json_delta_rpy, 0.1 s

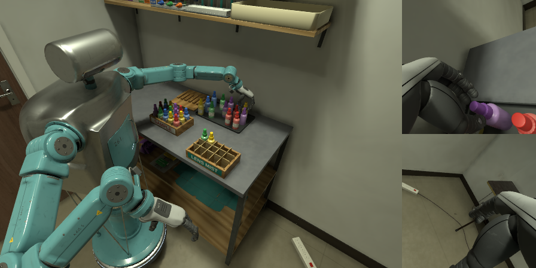R 439 -348 188, 0 0 -100, 100 0 0, 96, tips 15 -12 123, 21 106 124, 4 106 125. L 662 452 118, 0 0 -100, -98 -18 0, 28, tips 15 -26 124, 24 -68 126, 7 -68 126. Base. Camera 548 -621 752, -10 78 -62, 99 14 1

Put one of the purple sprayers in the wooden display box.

{"left": {"position": {"x": 0.0, "y": 0.3, "z": -8.0}}}
